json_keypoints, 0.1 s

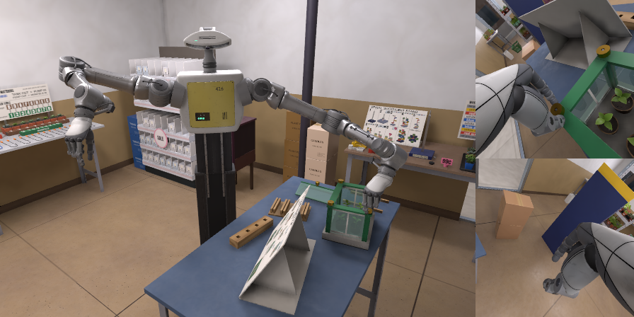R 521 -452 440, 0 0 -100, 98 -21 0, 21, tips 14 24 134, 17 77 136, 7 47 80, -11 43 71. L 554 606 181, 1 0 -100, -58 81 -1, 10, tips 16 -33 134, 16 -71 135, 7 -49 68, -11 -47 60. Base. Camera 1614 -1 851, -93 7 -37, 9 100 -2
{"right": {"points": [520.6, -452.0, 560.5, 500.8, -448.0, 440.4, 541.2, -456.7, 440.5], "thumb": [14.3, 24.4, 134.1], "index": [16.8, 77.0, 135.5], "middle": [6.8, 46.8, 80.3], "ring": [-10.7, 43.4, 71.4]}, "left": {"points": [553.0, 606.2, 301.3, 544.8, 618.1, 181.2, 562.5, 593.3, 181.4], "thumb": [15.7, -33.0, 133.6], "index": [16.2, -70.7, 135.3], "middle": [7.3, -48.6, 67.8], "ring": [-11.1, -46.9, 60.2]}, "base": [0.0, 0.0, 0.000]}

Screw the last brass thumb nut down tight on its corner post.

{"right": {"points": [520.7, -452.3, 560.4, 501.0, -448.1, 440.3, 541.2, -456.8, 440.5], "thumb": [13.9, 24.1, 134.1], "index": [16.4, 77.3, 135.5], "middle": [6.7, 46.9, 80.1]}, "left": {"points": [553.2, 606.0, 301.6, 544.4, 618.7, 181.6, 563.0, 592.4, 181.7], "thumb": [15.1, -30.5, 133.7], "index": [16.2, -72.1, 134.8], "middle": [7.2, -48.6, 67.8], "ring": [-11.1, -47.0, 60.3]}}
